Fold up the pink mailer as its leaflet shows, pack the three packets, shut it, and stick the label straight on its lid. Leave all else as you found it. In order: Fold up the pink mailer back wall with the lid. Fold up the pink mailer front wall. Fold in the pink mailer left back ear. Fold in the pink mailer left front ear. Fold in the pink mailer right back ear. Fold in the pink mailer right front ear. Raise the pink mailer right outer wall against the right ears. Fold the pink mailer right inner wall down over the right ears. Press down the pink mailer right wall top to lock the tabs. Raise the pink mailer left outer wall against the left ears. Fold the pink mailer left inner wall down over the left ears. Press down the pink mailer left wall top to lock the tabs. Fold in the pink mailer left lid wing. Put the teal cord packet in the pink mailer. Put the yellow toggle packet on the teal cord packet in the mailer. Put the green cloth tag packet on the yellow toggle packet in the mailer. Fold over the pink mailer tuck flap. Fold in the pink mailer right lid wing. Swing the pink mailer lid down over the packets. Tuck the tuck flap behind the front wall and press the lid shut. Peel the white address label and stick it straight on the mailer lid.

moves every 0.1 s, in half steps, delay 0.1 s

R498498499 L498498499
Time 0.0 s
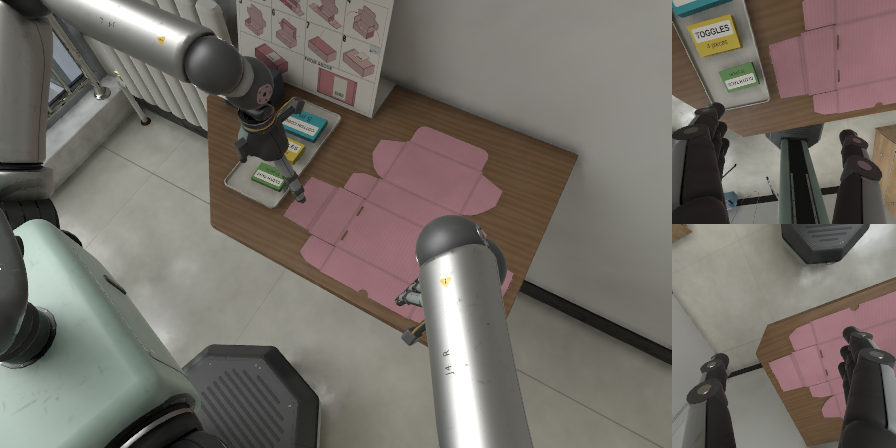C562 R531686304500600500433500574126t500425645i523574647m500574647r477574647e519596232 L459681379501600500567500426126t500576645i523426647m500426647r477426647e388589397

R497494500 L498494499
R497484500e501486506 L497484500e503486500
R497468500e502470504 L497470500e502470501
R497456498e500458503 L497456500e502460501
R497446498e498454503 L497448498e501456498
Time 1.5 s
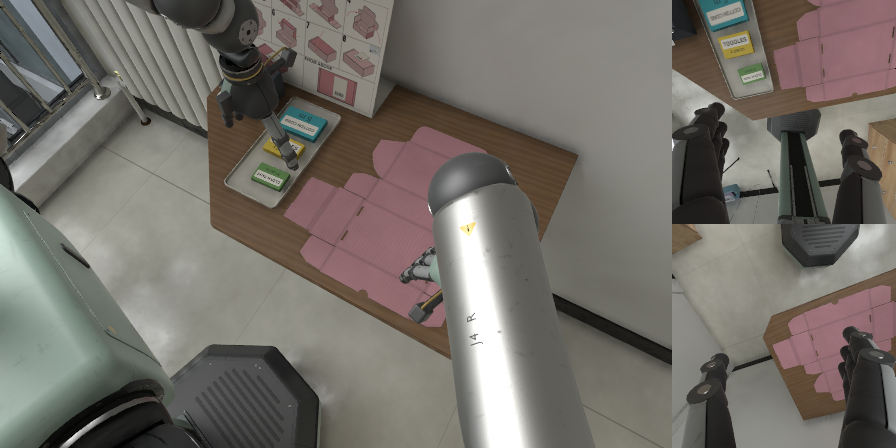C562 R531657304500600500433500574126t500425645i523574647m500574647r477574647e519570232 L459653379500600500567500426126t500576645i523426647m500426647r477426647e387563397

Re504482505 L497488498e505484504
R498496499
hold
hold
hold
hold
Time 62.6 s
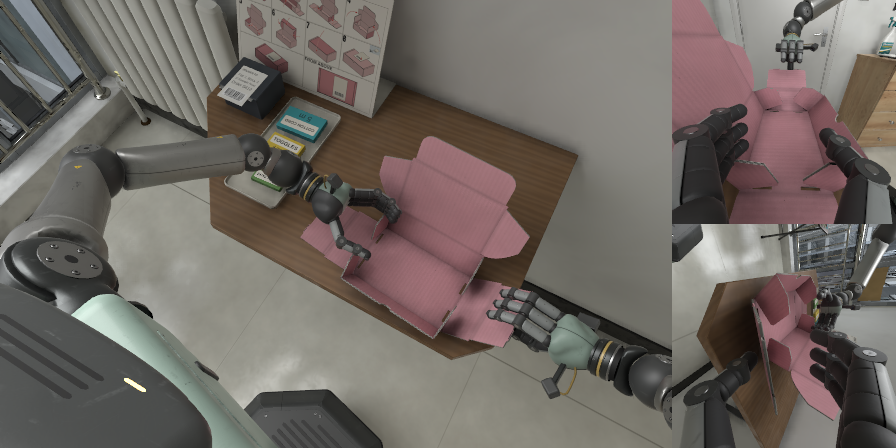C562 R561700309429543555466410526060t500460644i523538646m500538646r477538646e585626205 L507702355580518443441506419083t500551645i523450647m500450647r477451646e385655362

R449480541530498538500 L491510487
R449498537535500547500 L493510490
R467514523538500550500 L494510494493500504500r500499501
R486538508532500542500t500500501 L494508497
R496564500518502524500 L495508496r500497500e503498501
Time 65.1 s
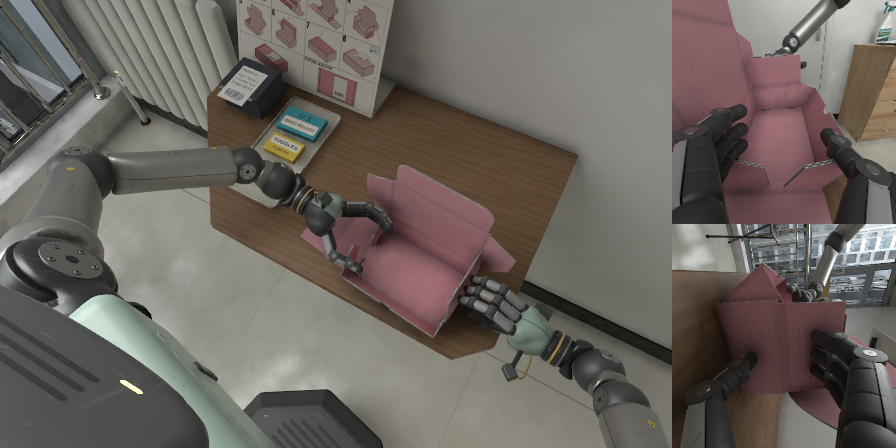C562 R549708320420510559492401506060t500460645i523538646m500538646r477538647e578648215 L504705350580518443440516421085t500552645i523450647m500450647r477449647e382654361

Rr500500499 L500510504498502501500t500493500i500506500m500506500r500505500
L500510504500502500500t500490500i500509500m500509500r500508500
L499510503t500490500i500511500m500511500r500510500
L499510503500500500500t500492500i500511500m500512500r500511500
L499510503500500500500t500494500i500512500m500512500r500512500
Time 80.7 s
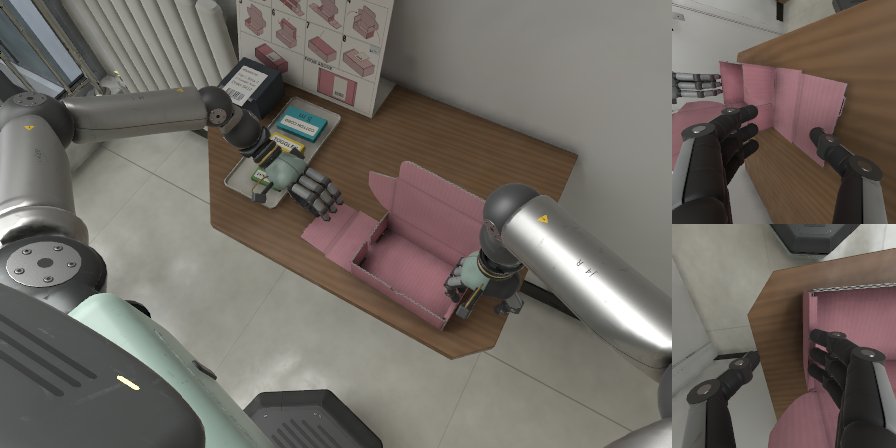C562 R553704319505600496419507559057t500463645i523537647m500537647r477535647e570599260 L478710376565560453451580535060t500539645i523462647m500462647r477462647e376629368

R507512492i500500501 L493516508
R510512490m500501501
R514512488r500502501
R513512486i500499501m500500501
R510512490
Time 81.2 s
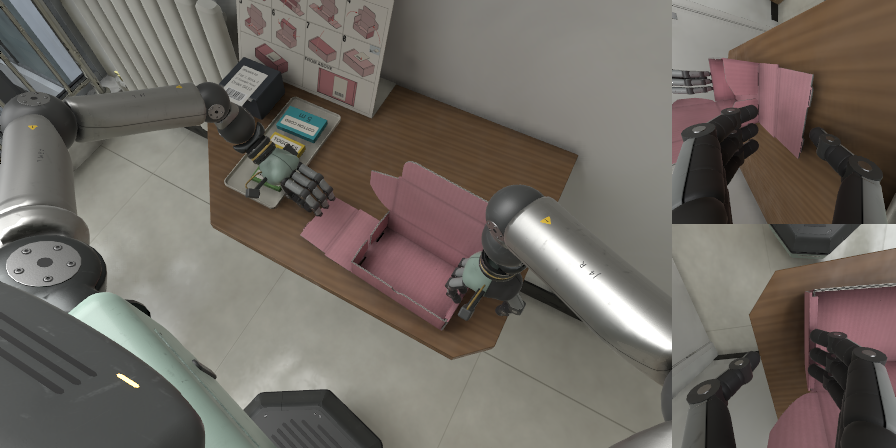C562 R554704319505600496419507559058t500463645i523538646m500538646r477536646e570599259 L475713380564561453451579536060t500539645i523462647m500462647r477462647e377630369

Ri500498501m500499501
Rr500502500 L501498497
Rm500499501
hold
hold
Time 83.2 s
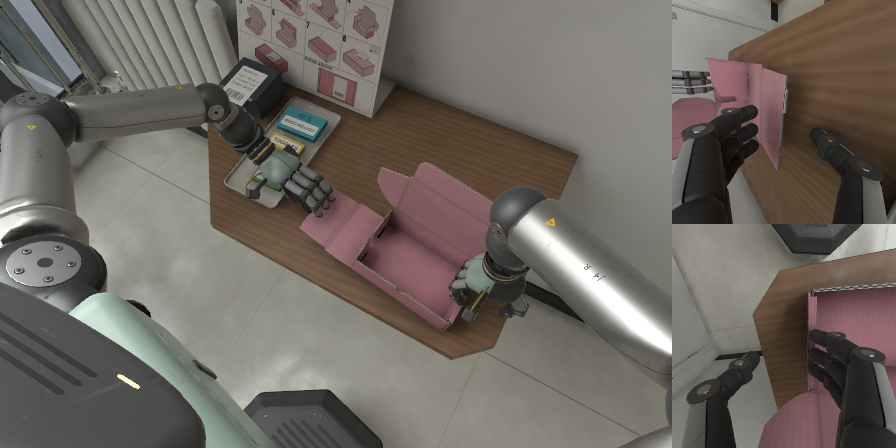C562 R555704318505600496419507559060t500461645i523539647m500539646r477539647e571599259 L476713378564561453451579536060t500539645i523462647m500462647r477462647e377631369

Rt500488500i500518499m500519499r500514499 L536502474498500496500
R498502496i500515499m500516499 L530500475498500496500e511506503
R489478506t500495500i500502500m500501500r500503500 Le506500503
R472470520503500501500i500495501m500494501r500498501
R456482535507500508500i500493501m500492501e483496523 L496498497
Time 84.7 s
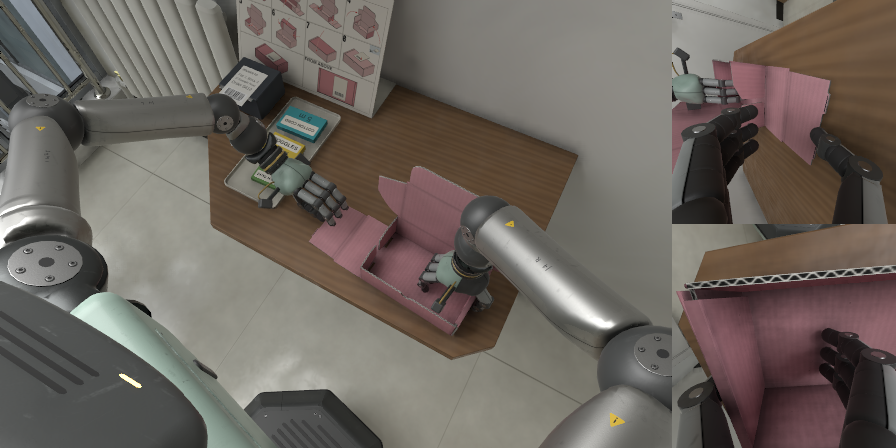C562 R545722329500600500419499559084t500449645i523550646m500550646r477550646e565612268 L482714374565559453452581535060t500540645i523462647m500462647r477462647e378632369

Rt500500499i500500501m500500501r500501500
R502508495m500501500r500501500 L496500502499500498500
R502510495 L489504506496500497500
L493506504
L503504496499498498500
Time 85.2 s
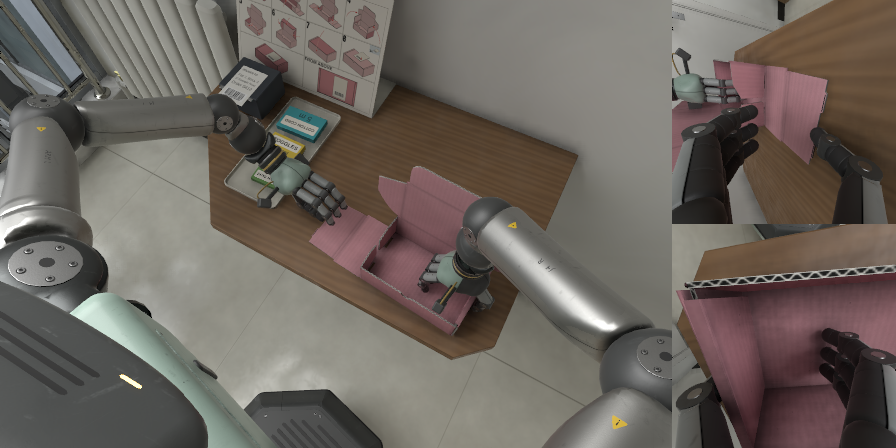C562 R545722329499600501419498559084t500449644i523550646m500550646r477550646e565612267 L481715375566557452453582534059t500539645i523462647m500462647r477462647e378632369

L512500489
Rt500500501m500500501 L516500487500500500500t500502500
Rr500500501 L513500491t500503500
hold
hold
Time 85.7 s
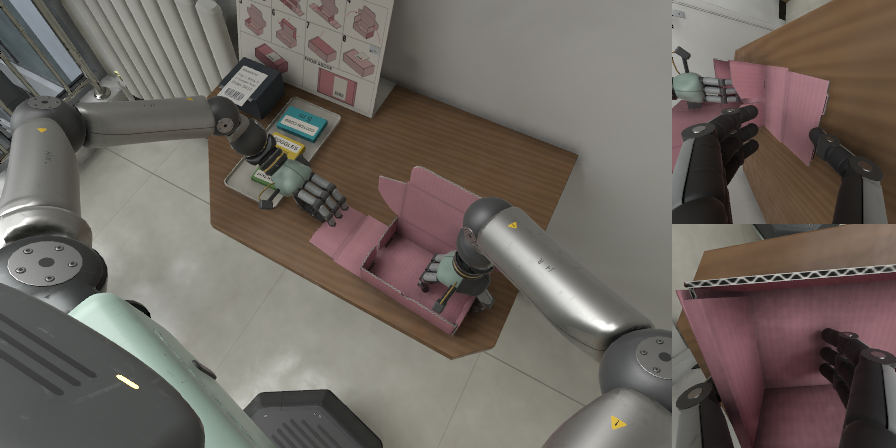C562 R545722329499600501419498559083t500448645i523550647m500549647r477550646e565612267 L482715374566558452453582533059t500539645i523462647m500462647r477462647e379633369

Rm500501500
L508500493
L506498494
L506496494
Rm500502500 L506492494t500501501
Rr500500499 L506488494
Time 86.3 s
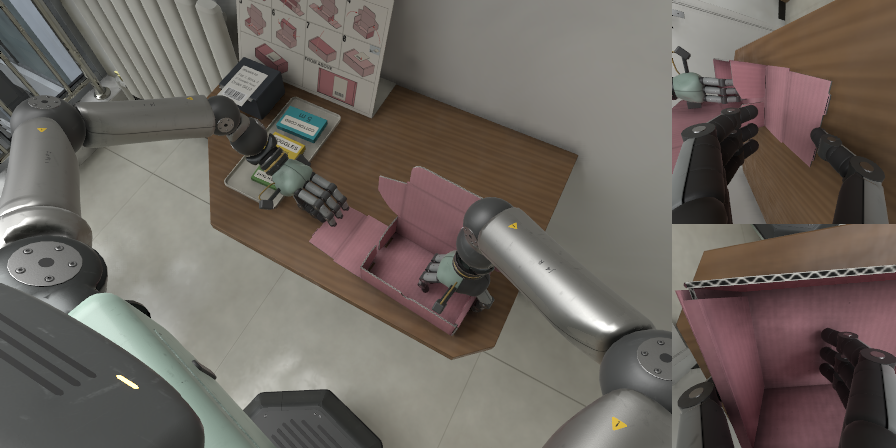C562 R545722329498600501419498559083t500448645i523550647m500550647r477550647e566612267 L482714373566558452453581533061t500541645i523462647m500462647r477462647e379632369

L506482494
Ri500501500 L508476493t500497500
R500510496 L510472493t500496500
Ri500499500r500500501 L514468488t500495500
Ri500500501 L517468486t500494500
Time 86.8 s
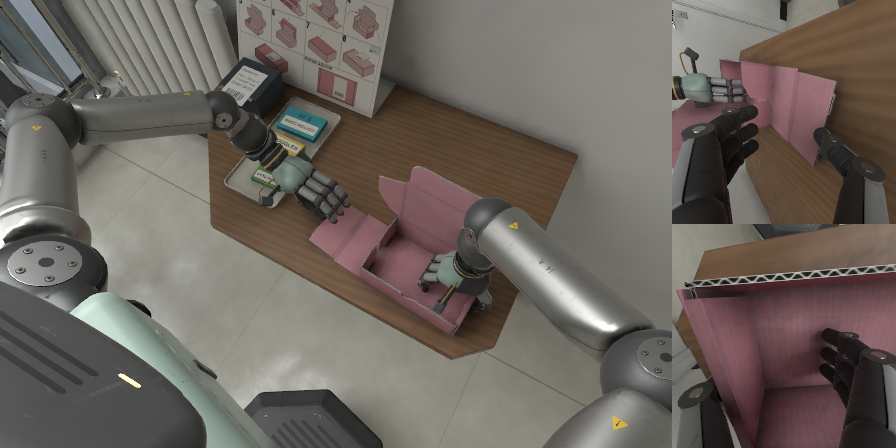C562 R545722329498600501419498559084t500448645i523550646m500550646r477550646e565612267 L483709373566558452453581533064t500544645i523462647m500462647r477462647e377630369

L523466483t500492500
L527470479t500491500
L531474477
Ri500501500 L527478479t500491500
L501488497t500494500
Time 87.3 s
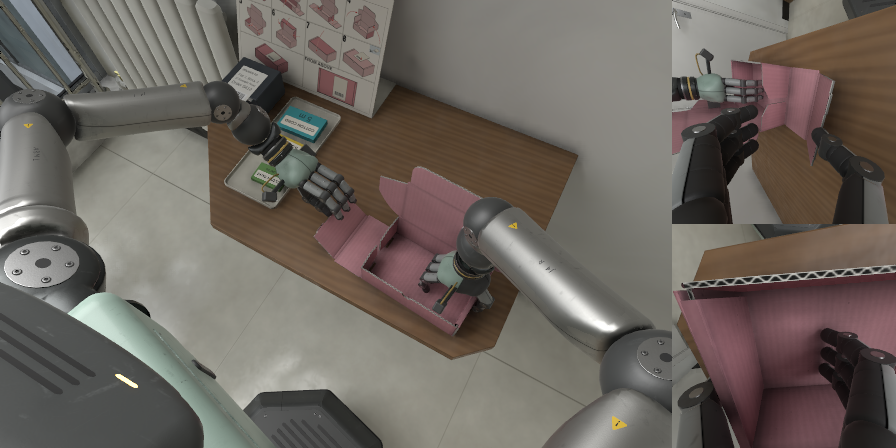C562 R545722329499600501419498559085t500448645i523549647m500550647r477549647e566612267 L487701370566558453452581534059t500539645i523462647m500462647r477462647e377629369

Rt500500499 L471498518
Ri500501500r500501500 L454524532500500500500t500502500
Ri500501501m500500501 L456548528502500504500t500504500
Rm500499501 L473558517503500505500
L489550506506500506500t500503500
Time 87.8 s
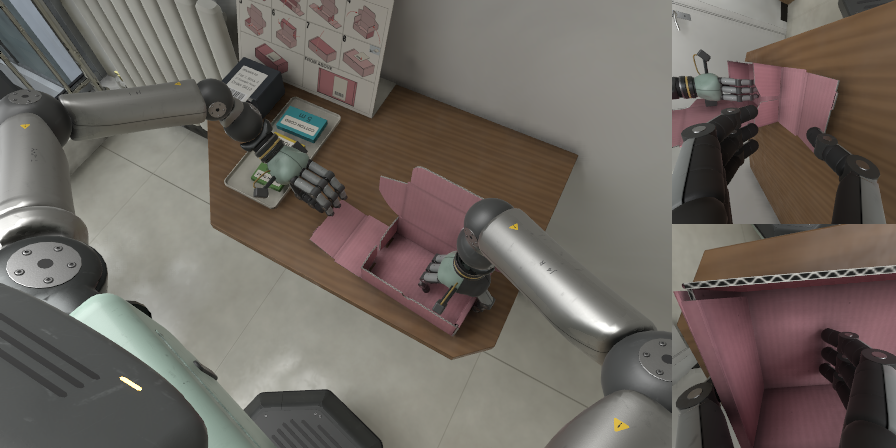C562 R545722329499600501419498559085t500448644i523549646m500551647r477550646e566612267 L479707375565559453452581534057t500537645i523462647m500462647r477462647e376630368

L500528500
Rt500500501 L499510498
Ri500502501
Rr500501500
L503500496
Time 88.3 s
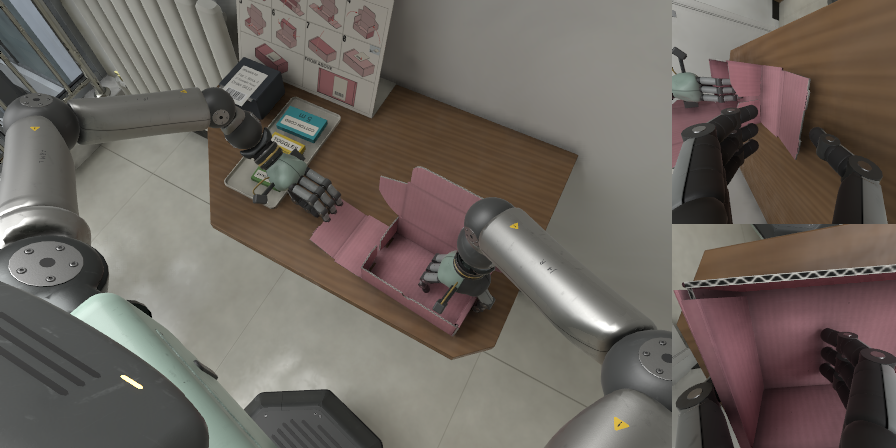C562 R545722329498600501419498559085t500448645i523549647m500551647r477550647e566612267 L479713376564561454450579536059t500539645i523462647m500462647r477462647e377631369

Rt500501500i500503500m500499500r500499500 L517504489495500496500e515504506
Rr500499500 L531506477493500492500
L541490471495500491500
L544466467495500491500
Ri500504501 L540438469490500485500
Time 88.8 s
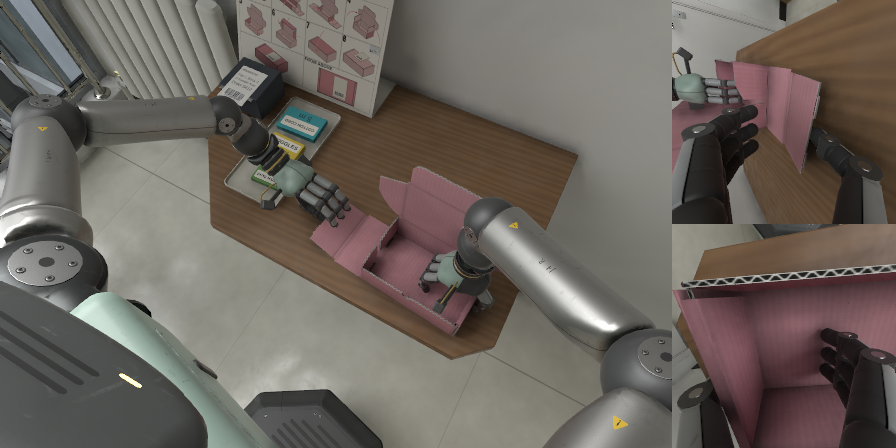C562 R545722329498600501419498559085t500448645i523549646m500550646r477550646e565612267 L484713372567557452454582533059t500539645i523462647m500462647r477462647e379632369

L537420471483500477500
L541416471479500470500
L549422464477500467500
Rm500498501 L560436456474500464500
L564460454474500464500
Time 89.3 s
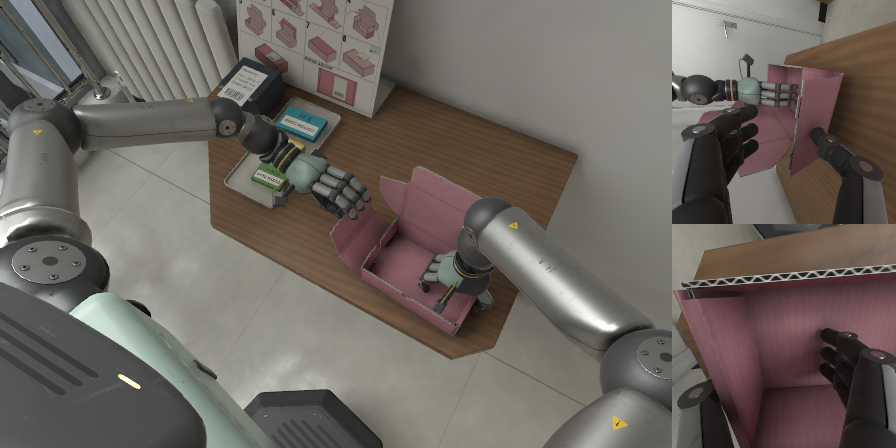C562 R545722329498600501419498559085t500448645i523549647m500551646r477550646e565612267 L498691363577530444476596518060t500540645i523462647m500462647r477462647e378636368

Rt500501499i500505500 L542504468474500464500
L515548490476498468500
L496578500481498474500
Rt500499500 L492582502489498483500
Rm500497500 L503564494506500506500t500501500
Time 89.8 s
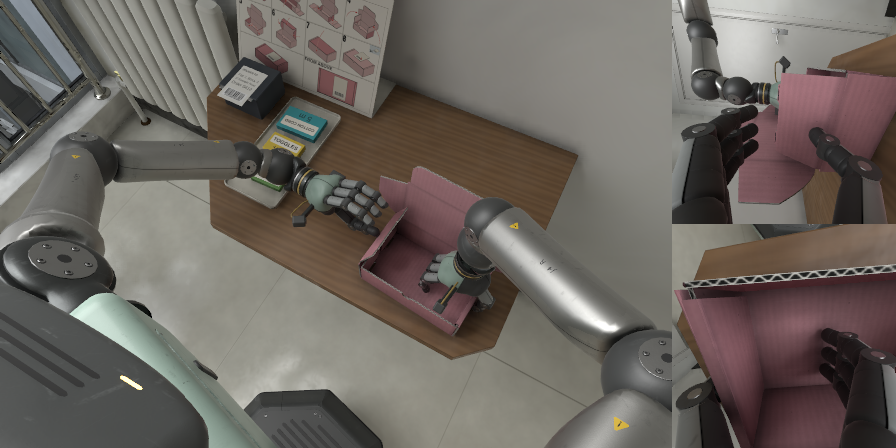C562 R545722329498600501419498559085t500449644i523550647m500551647r477550646e565612267 L504696358581497441502600498059t500538645i523462647m500462647r477462647e385651364

L514540488519500526500t500502500
Rr500501500 L511516492518500524500t500502500
Rt500501500 Lt500503500
L501502497
Lt500503500
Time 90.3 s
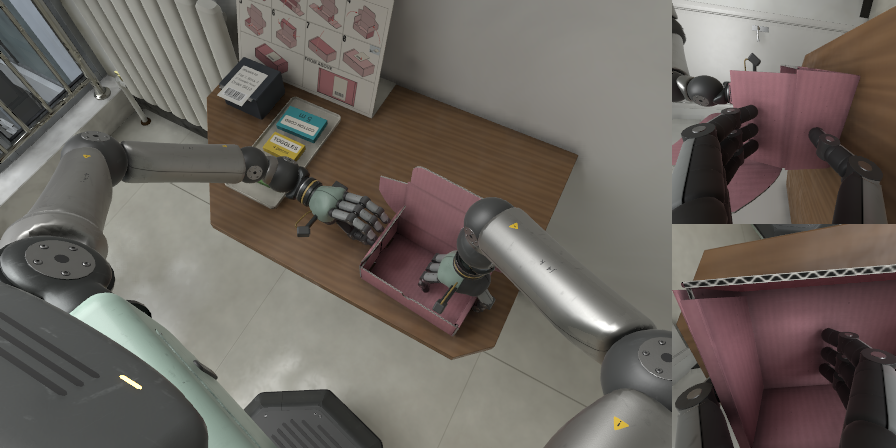C562 R545722329499600501419498559085t500448645i523550646m500551646r477550646e565612267 L506706357581511442491599506059t500539645i523462647m500462647r477462647e388650366

Ri500504501 L503498496501500502500t500499500i500502500m500502500r500502500
Rm500497501 L504498495507500510500t500495501i500505500m500505500r500505500e503482510
L508500493514500517500
Rr500501501 L511500492520500528500t500495500i500505500m500505500r500505500
L512502489524500537500t500495500i500505500m500506500r500505500
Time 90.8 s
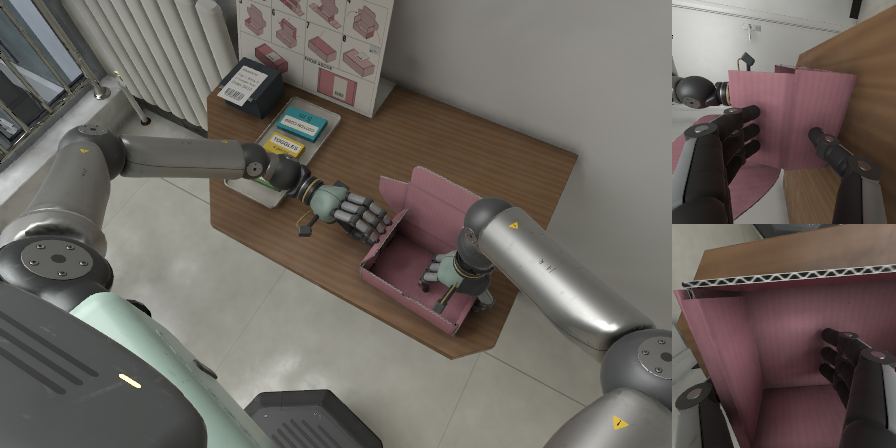C562 R545722329498600501419498559085t500448644i523550647m500550647r477550646e565612267 L506707356580519443485598511055t500537645i523465647m500465647r477465647e388647367

L512504489529500541500t500499500i500501500m500501500r500501500
Rm500496500 L512508489533500544500t500487497i500506498m500507498r500507498
Rr500500499 L514510488535502547500t500477493i500512497m500513497r500513497e548462526
L513514486537502551500t500483495i500510498m500510498r500510498
L514516488536502549500t500491498
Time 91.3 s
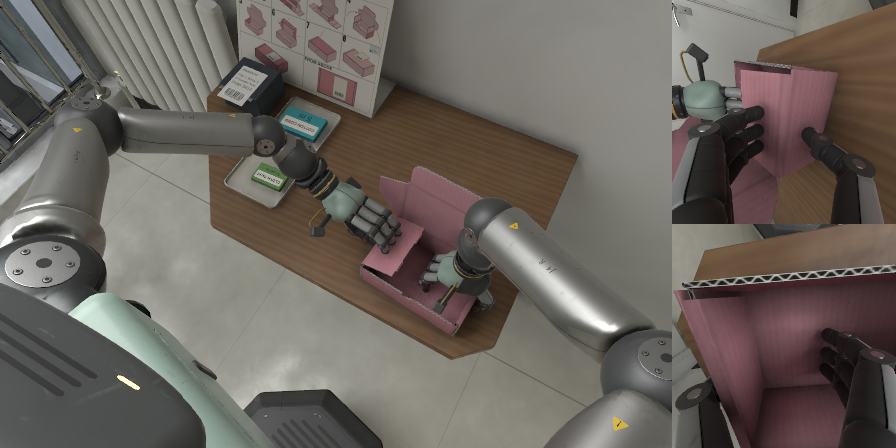C562 R545722329499600501419498559084t500448644i523550647m500549647r477550647e565612267 L509709354565561454451579535039t500527644i523471646m500471646r477471646e393636373

Rm500498500 L516516487533500548500t500500501i500502500m500502500r500503500
Ri500505500 L515518485531500545500t500504503i500499501m500499501r500500501
Rt500501501r500500501 L515524485530502543500m500499501
L514524488528502539500
L511522492526500536500
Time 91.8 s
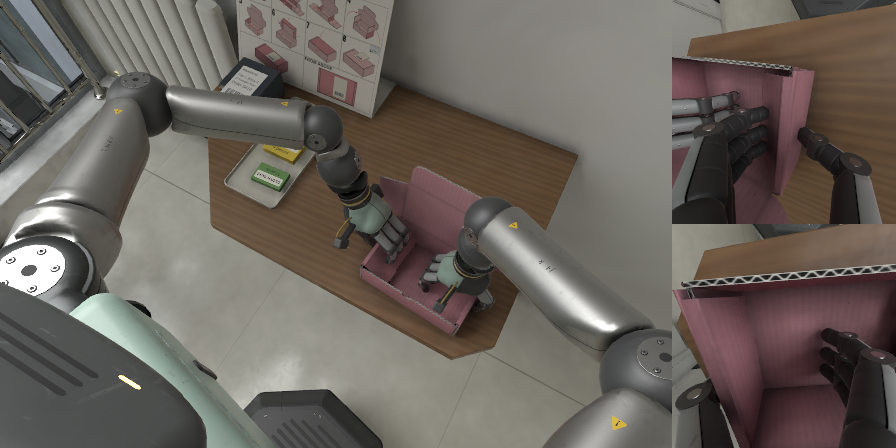C562 R545722329498600501419498559084t500448645i523550647m500549646r477550646e565612267 L511714353531592477425539554033t500525644i523474646m500474646r477474646e418630377

Rm500498501 L509518491521500530500t500498499i500502500m500501500r500502500e602480483
L505514493516500525500t500498499i500501500r500501500e588476482
Rr500499500 L503508494510498515500t500499499
Ri500504500 Lt500499500
Rm500498501 Lt500500501i500499500r500499500
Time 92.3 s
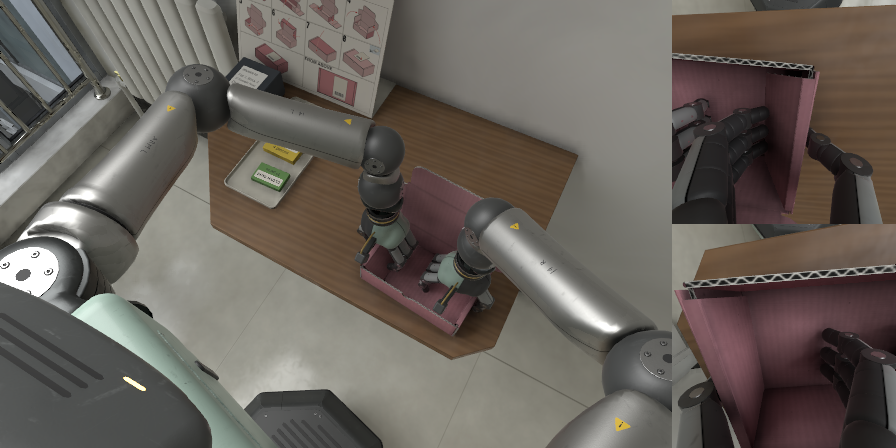C562 R545722328498600501419498559084t500449645i523551647m500550647r477551647e565612267 L512718352507600495419509558035t500527644i523475646m500474646r477475646e440625374

hold
Ri500503500r500499500 L501502497t500497499i500500501r500501500
Rt500500499 L499502498501500502500t500487496i500506499m500505499r500506499
Rr500499500 L497502499502500504500t500486496i500507499e512486498
Ri500501500m500499500 L496500500t500486496i500507499m500506499r500506499e509482500
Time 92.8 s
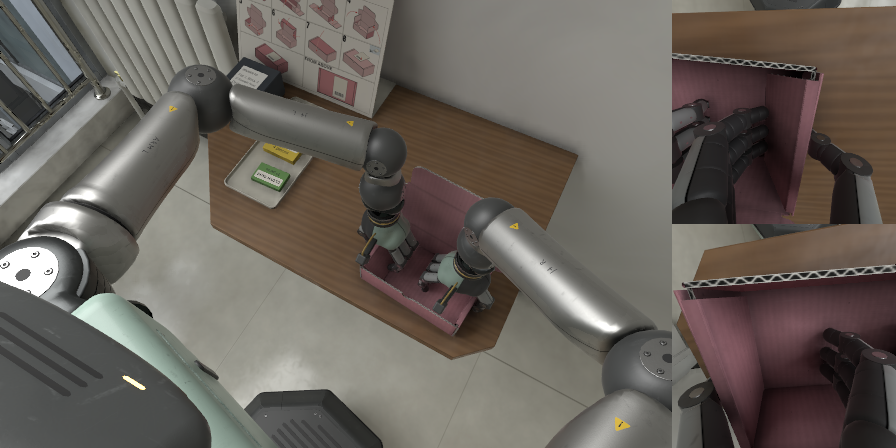C562 R545722329499600501419498559083t500448645i523552647m500549647r477550646e566612267 L512718352507600496419508558034t500526644i523475646m500475646r477475646e441625374

L497498499t500487496i500506499m500506499r500506499e503486501
Rm500500501 L497498499t500487496i500506499m500506499r500506499e504492500
Lt500487496i500507499m500507499r500507499
Ri500500501 L499496498t500487496i500507499m500507499r500507499
L498496501t500486495i500508498m500507498r500507498
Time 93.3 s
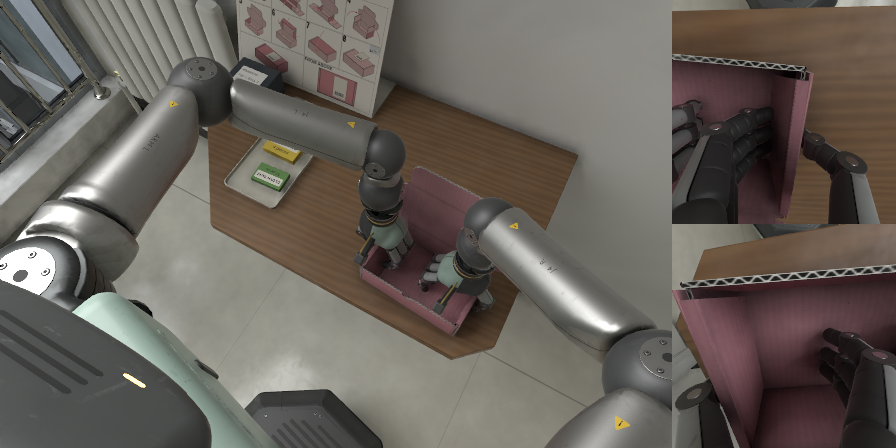C562 R545722329499600501419498559084t500448644i523552646m500549646r477550646e566612267 L511719353505600496419507558022t500520643i523481646m500480646r477480646e441622374

Rt500501501 L496496502t500484495i500508498m500508498r500508498
Ri500499501m500501501 L496496502t500484494i500509497m500509497r500509497
Ri500499500 L495494503t500483493i500510497m500510497r500510497
Ri500498500 L495494503t500483493i500511497m500511497r500511497
L495492503t500482492i500512496m500511496
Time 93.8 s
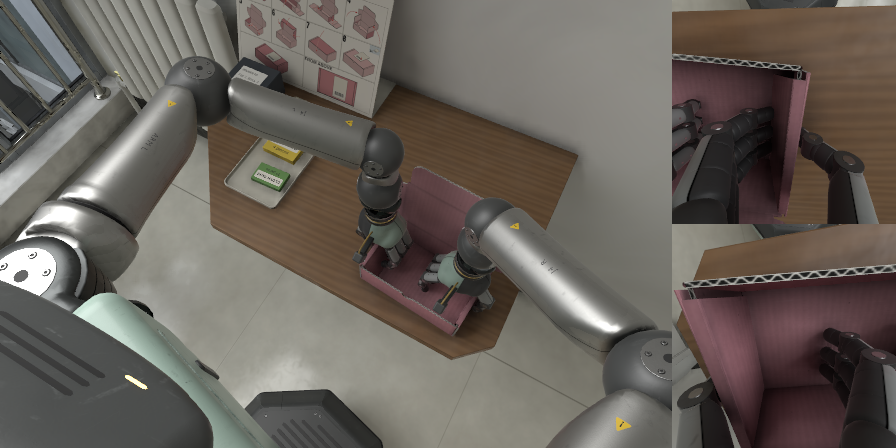C562 R545722329498600501419498559084t500449645i523552647m500550647r477550646e566612267 L510718353506600496419507558017t500517644i523482646m500482646r477482646e440622374

Ri500497500r500501500 Lt500482492i500512496m500511497r500511497
Lt500482492i500511496m500511497r500511497
Rt500500499i500496500 Lt500482492i500511497m500511497r500511497
Lt500482491i500510497m500510497r500510497
Lt500481491i500509497m500509497r500509497
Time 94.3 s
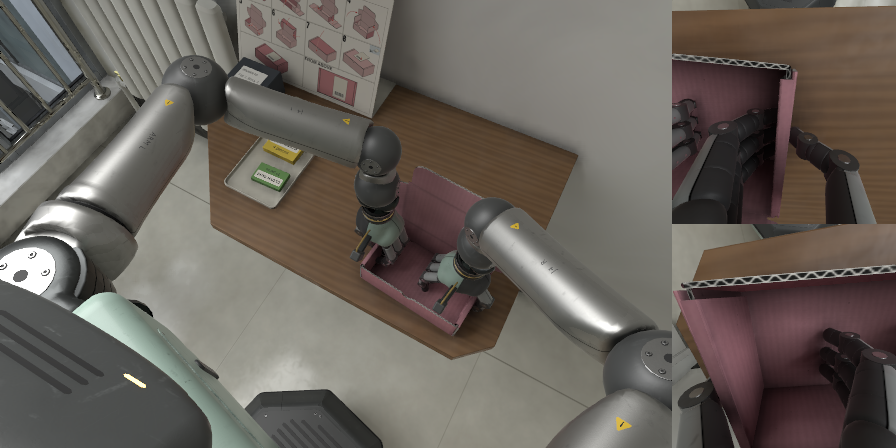C562 R545722329498600501419498559083t500448645i523551646m500549646r477549646e566612267 L509718354505600496419507558004t500511642i523489644m500489645r477489645e439622374

Ri500497501m500502501 Lt500480490i500510497m500510497r500510497
L501498497501500502500t500479489i500510496m500510496r500510496
L501502497503500505500t500478488i500511496m500511496r500511496
L501504497507500510500t500477487i500512495m500512495r500512495e539488488
L501506497510500515500e556478481
Rt500501500m500503500 L503510496513500520500t500475486i500512495m500512495r500512495e575476471
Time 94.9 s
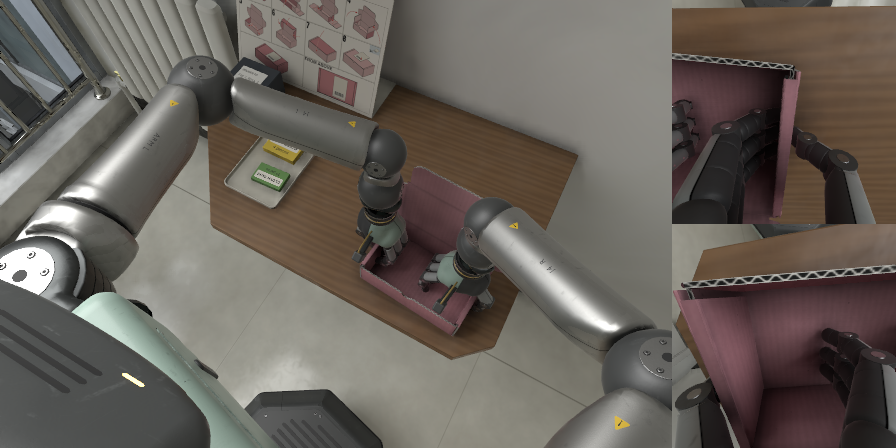C562 R545722329499600501419498559083t500448644i523550647m500549647r477550646e565612267 L510719354501600500419501558003t500511643i523490645m500490645r477490645e446619372

L501514497516500521500e577478465
L501514497512500514500e554490473
Le525500487
hold
Ri500496500
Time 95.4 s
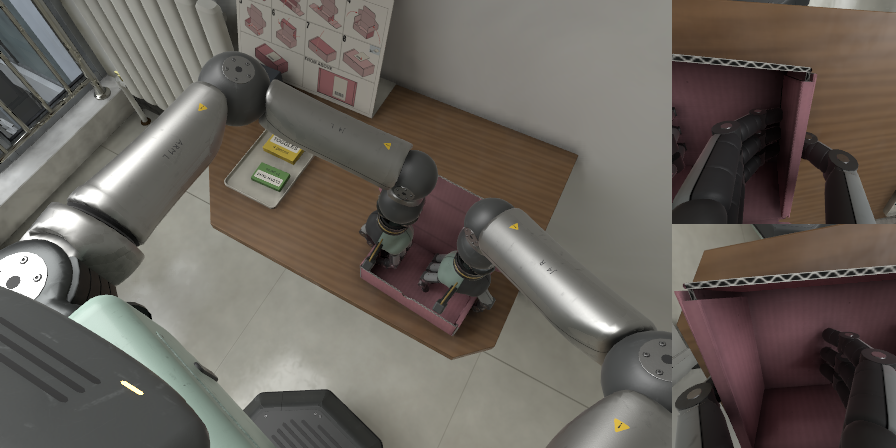C562 R545722329499600501419498559084t500448644i523551647m500550647r477550646e565612267 L510719354490599508419487558003t500512643i523491644m500491644r477490645e456615368

R498510496 L496512502
R494510506t500500501i500496501m500503501 L493512508
R490510515 L487512518e499494503
R483510527e469508535 L480512531e496486505
R478512535m500506500e462506539 L475512541e487490505
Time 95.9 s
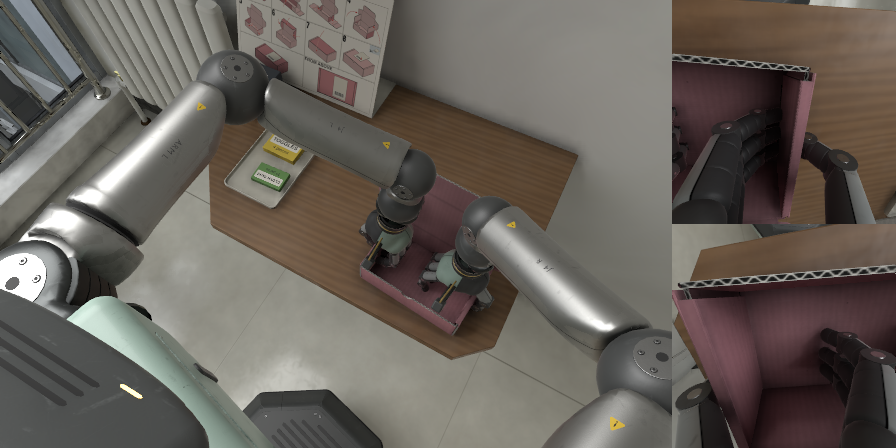C562 R544722330499600501419498559083t500447645i523549647m500548647r477550646e564613268 L510719354490599508420487558003t500512643i523491644m500491645r477490645e456614368

R475512538 L472512545
R474512537t500503500m500507500 L471512543
R478512530i500499500 L474512537
R483512523498500496500m500507500 L477512529
R489510513t500504500i500500501 L484512518
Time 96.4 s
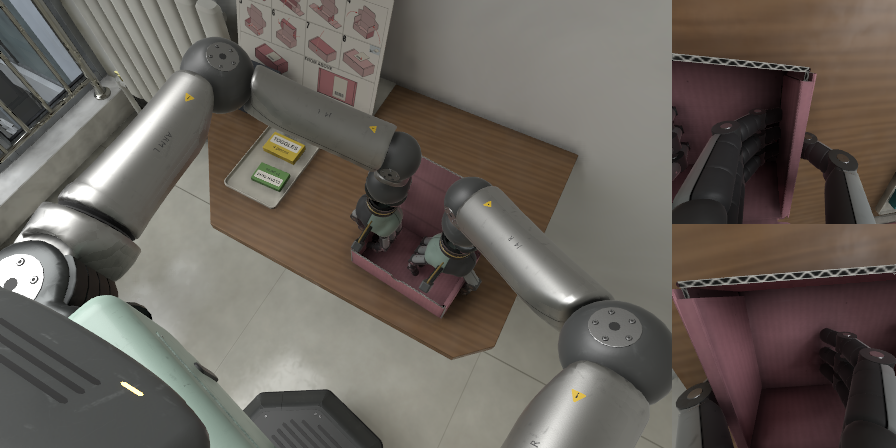C562 R539722339498600501419498559085t500447645i523548646m500549647r477550646e556614277 L505719364490599508419488558003t500512643i523491644m500491645r477490645e450611371

L490512510
Rm500506500r500499500
Rt500504500i500500501
R496510500m500502500 Lt500480489i500508497m500509497r500509497
Ri500501500m500497500 Lt500493497i500503499m500503499r500503499
